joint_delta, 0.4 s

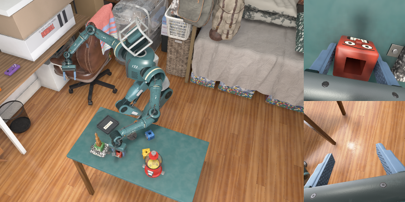R joints -48 124 7 81 2 45 -100, 514 -402 27, 36 56 -74, 84 -54 0, 78. L joints 76 53 -69 58 77 -94 -145, 545 473 15, 0 1 -100, 54 -84 -1, 65. Torso joints 223. Base. Camera 875 1293 1553, -39 -53 -76, -81 59 0

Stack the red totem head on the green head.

R501500500500500500500500 L490524502552486524527500 B500500500
